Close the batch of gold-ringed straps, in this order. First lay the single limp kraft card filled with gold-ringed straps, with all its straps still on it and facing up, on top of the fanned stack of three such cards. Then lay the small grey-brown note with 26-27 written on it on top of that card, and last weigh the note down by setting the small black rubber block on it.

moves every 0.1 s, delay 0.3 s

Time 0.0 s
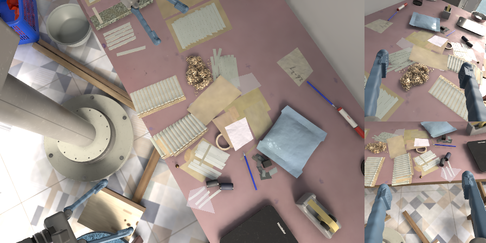C579 R457692231574553541554490416124e337691180 L491697361573540444441494419124e400631456

hold
Re498490493
Re496475482
Re495460473
Re496452470
Re498449472
Re501448474
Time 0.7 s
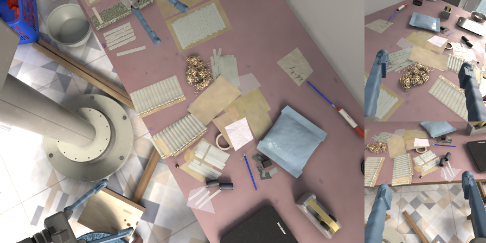C579 R458692231574553541554490416124e336684174 L491697361573540444441494419124e400631456

Re503448477
Re506448480
Re508450483
Re509453487
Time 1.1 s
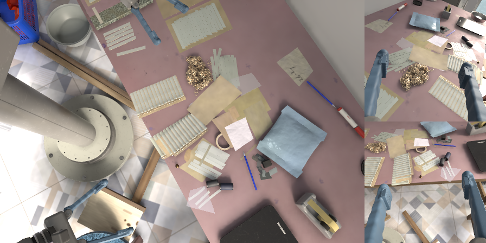C579 R458692231574553541554490416124e336666165 L491697361573540444441494419124e400631456

Re509459490
R500499503501499500476e508471494
R501497512505498499500e506493498
R501494524510496498500e504515502
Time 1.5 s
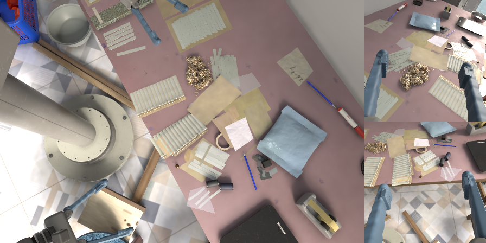C579 R458692231574553541554490416124e339649160 L491697361573540444441494419124e400631456

R502491536515494497500
R502489543518492497500
R503488547520492497500
R503488548521492497500
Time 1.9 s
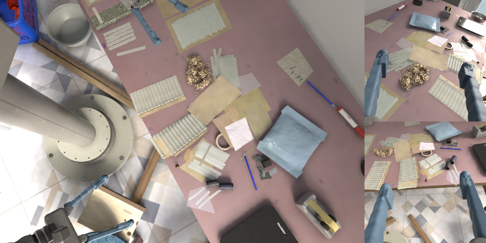C579 R458690238573547549557498418100e341651160 L491697361573540444441494419124e400631456

R503487546522493497500
R502486543522494497500
R502485538522495499500
R502484535522496500500
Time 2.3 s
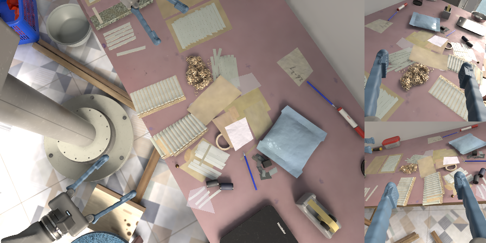C579 R459686254569530566564516425100e345667164 L491697361573540444441494419124e400631456

R502484532522497501500
R502484530522498502500
R502487528522499503500
R504489525522500504500
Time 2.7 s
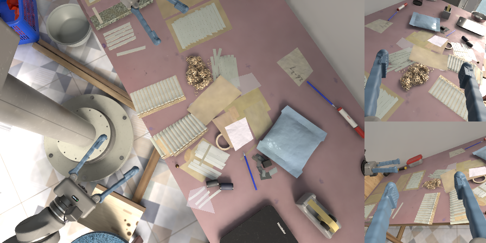C579 R459681267565511575568534435100e349680170 L491697361573540444441494419124e400631456

R505492521522501505500
R507495518521502507500
R507497516521503508500
R508499515520503509500
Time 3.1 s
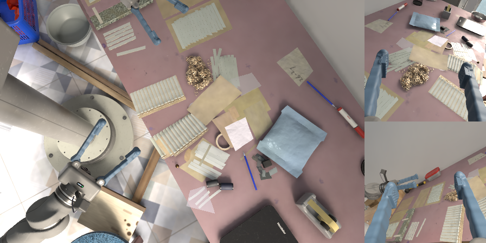C579 R461676276565494576566554448100e350694181 L491697361573540444441494419124e400631456

R508502515520504510500e511508508
R509506514519504511500e525487486
R509514511517505513500
R509521508515506515500
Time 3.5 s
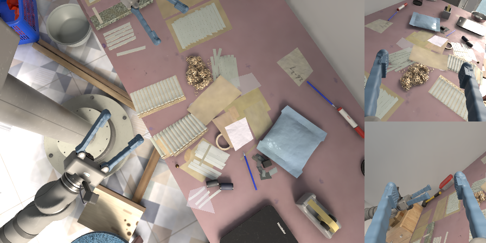C579 R463676282569482570558572462100e351702189 L491697361573540444441494419124e400631456

R509526508514507516500
R509529509513507517500
R506534510511507518500
R503540510509507519500
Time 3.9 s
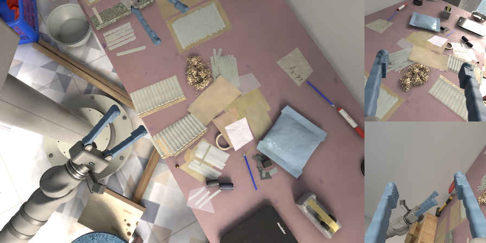C579 R466682286577481561542587475100e360698184 L491697361573540444441494419124e400631456

R500546511507507520500
R498550511506506520500
R496553511504506521500
R492554510502506521500
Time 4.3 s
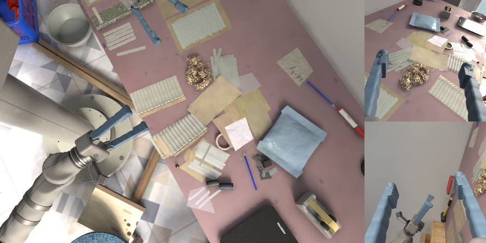C579 R468695290585493553519597484100e362702189 L491697361573540444441494419124e400631456

R486557509500506522500e502508510
R481559509498506522500e500507510
R477561508496505522500
R477561508494505521500
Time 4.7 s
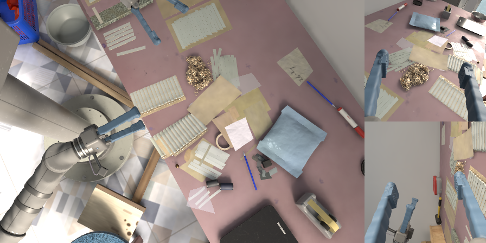C579 R466714293588513546492599487100e362706194 L491697361573540444441494419124e400631456

R482561508494504519500
R491558510495503516500
R505551511497502511500
R515544512498501507500
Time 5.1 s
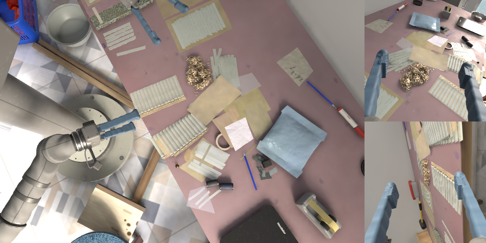C579 R458736296584537539467593483100e361709198 L491697361573540444441494419124e400631456

R520534511
R518525509
R512514505
R505506502
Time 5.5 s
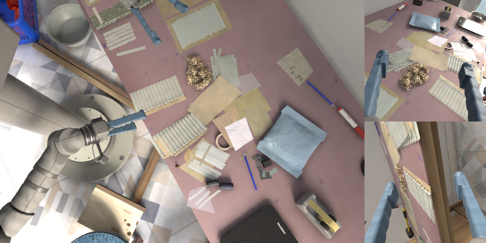C579 R461753300581547537458588480100e365713206 L491697361573540444441494419124e400631456

hold
R500500500
hold
R501503500
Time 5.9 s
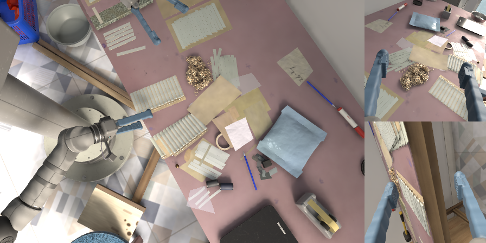C579 R464756302580547537457588480100e367714208 L491697361573540444441494419124e400631456

R502512502500501500500e502502505
R503521503
R503522502
R500518500
R496510495
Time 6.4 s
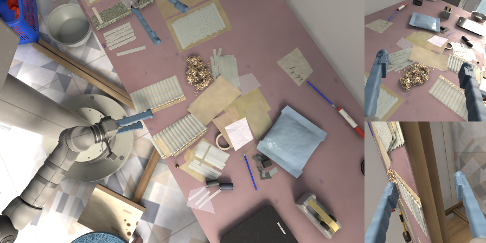C579 R465760302581547536457588481100e367715210 L491697361573540444441494419124e400631456

R492505491
R489505486
R487504484
R487503484
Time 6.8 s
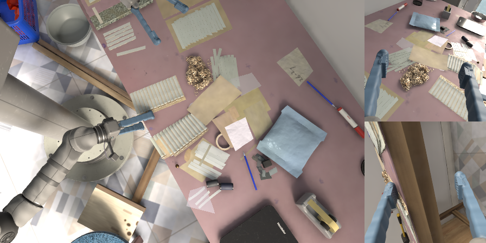C579 R464763301581546536458589481101e366715210 L491697361573540444441494419124e400631456

R488499487
R491490492500500500500
R493481501501501498500
R494476512503501493500
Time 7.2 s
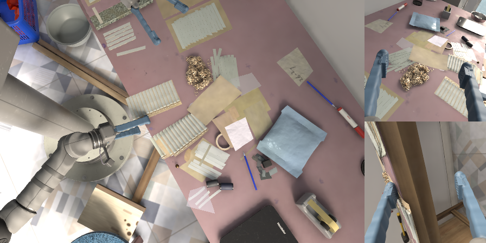C579 R461763297581546536458589481100e362714206 L491697361573540444441494419124e400631456

R493477521504501490500
R493480526505501487500
R493483527506501486460
R493487524505501488460e481511525
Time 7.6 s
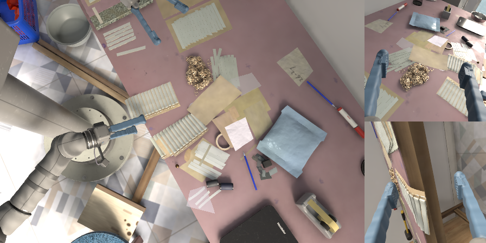C579 R458756299584540537463591484100e357715207 L491697361573540444441494419124e400631456

R494489520504501490460
R497493512503500494460
R498497506501500497467
hold
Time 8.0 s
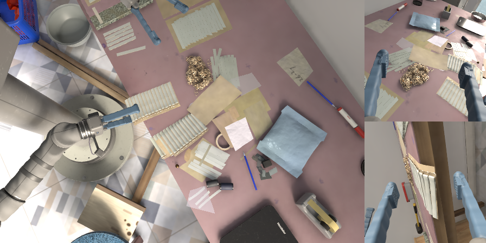C579 R456751308589525538477597490076e351719216 L491697361573540444441494419124e400631456

hold
hold
hold
hold
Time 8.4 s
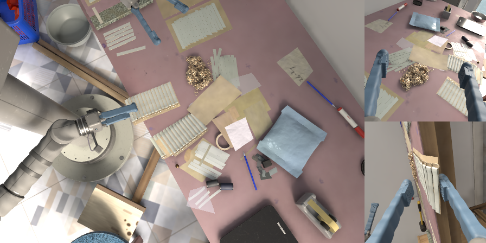C579 R455750309590523538479597491043e350719218 L491697361573540444441494419124e400631456

R500500499500500500465
hold
hold
hold
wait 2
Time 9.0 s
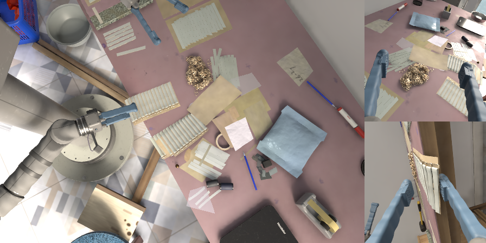C579 R455750309590523538479597491043e350719217 L491697361573540444441494419124e400631456

hold
hold
hold
hold
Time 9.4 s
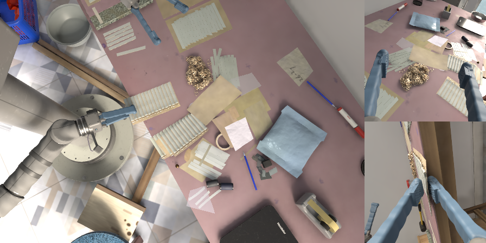C579 R455750309590523538479597491007e350719217 L491697361573540444441494419124e400631456

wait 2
R501497501501500499500
R504489502502500497500
R506481503502500495500
R509474503503500493500
R510470504503500492500
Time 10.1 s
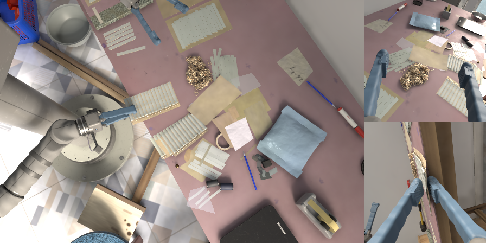C579 R456749309590521538480598492007e350719218 L491697361573540444441494419124e400631456

R512467504503500492500
R513465505503500493500
R515462506e515500501
R516460507501500497500e520500501
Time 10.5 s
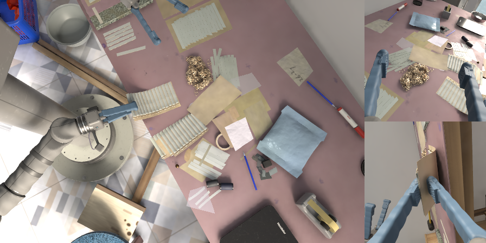C579 R459739311591512539489599495007e351720219 L491697361573540444441494419124e400631456

R517458508e524500501
R518458508
R519458508
R518459508
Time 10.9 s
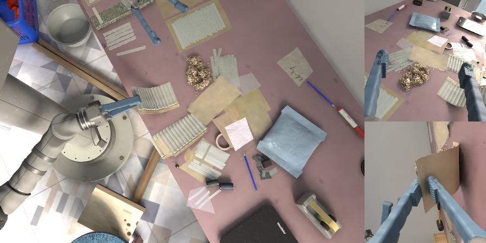C579 R465725313592507539493600497007e357720219 L491697361573540444441494419124e400631456

R517460507
R516464506
R513470505
R510478504
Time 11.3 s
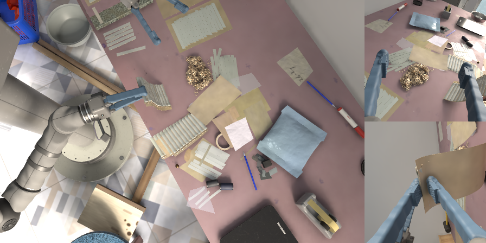C579 R471711316592507539494600497007e367719221 L491697361573540444441494419124e400631456

R505488502
hold
hold
hold
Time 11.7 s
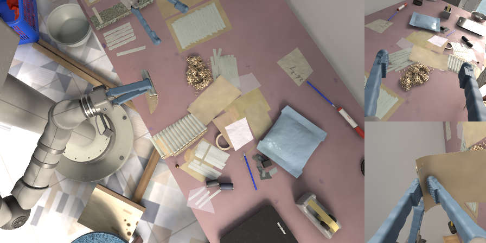C579 R475702317592507539494600497007e373719223 L491697361573540444441494419124e400631456

hold
R500500500
hold
hold
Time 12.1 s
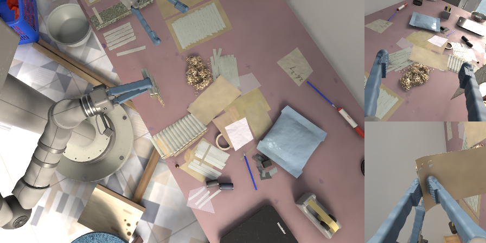C579 R475702317592507539494600497007e373719223 L491697361573540444441494419124e400631456

hold
hold
hold
hold
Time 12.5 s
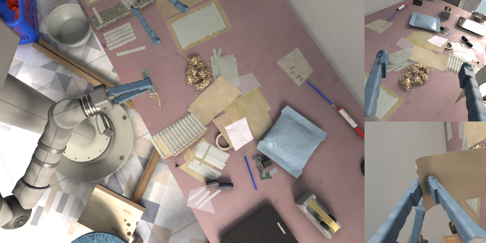C579 R475702317592507539494600497007e373719223 L491697361573540444441494419124e400631456

hold
hold
R509500495500499500500
R518501488500497500500e516489481
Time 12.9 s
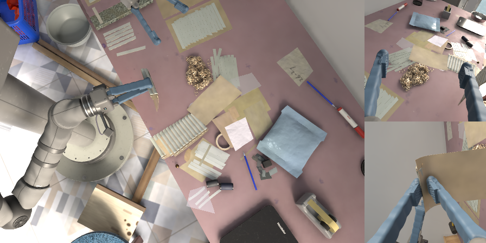C579 R475702317592507539494600497007e373719223 L491697361573540444441494419124e400631456

R528502481500495500500e524483472
R533502478500494500500e526479468
R536502476500494500500e526477469
R537502475500494500500
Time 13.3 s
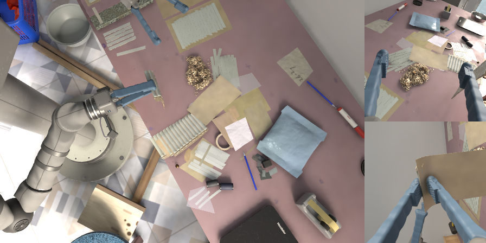C579 R480702314591507541494600497007e378716218 L491697361573540444441494419124e400631456

R538502475500494500500
R537502475500494501500
R537502475500493501500
R536503475500494500500
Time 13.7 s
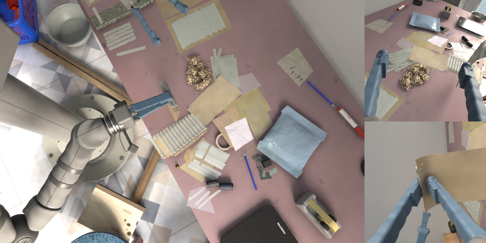C579 R493703306587507548494600496007e387708208 L491697361573540444441494419124e400631456

R532507475500494500500
R524512476500495500500
R510517479
R497521484
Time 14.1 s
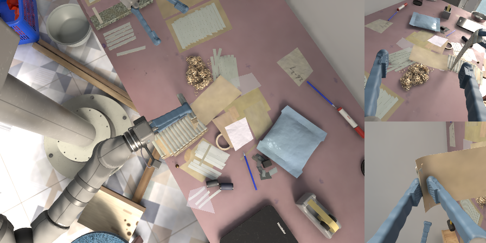C579 R506704297584507555494600496007e394700201 L491697361573540444441494419124e400631456

R487524487
R484524488
R483524488
R482525488499500501500
